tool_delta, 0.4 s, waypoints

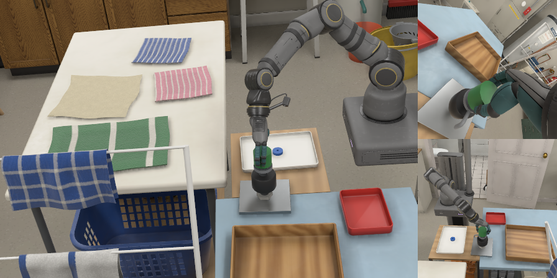R 49 1060 1337, -1 100 1, -16 1 -99, 44, tips 11 11 104, 17 68 105, 3 67 105. Base. Camera 1221, -6 59 80, 100 10 0

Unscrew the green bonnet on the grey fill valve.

R499501498498500395486t502512498i500491499m501496500 B500500500
